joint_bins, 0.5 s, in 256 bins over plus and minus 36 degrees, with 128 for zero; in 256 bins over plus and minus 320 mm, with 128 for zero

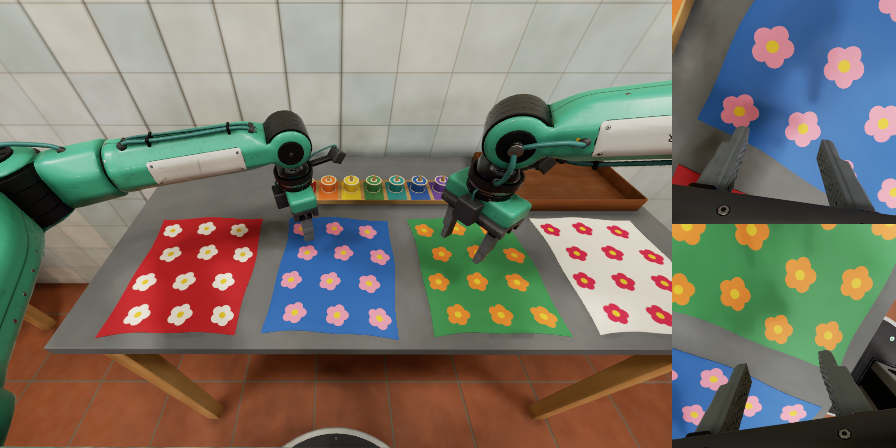R joints 129 48 -126 125 -71 73 -57, 457 -223 134, -1 -1 -100, -84 -54 1, 60. L joints 89 30 -88 104 86 -88 5, 561 70 74, 6 -5 -100, -94 -35 -4, 60. Torso joints 520. Base. Head 0 46. Camera 136 0 513, 70 0 -72, 0 -100 0

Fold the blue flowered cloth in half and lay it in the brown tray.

109 90 128 116 122 103 214 138 126 138 125 148 129 124 98 139 128 128 128 128 128 128
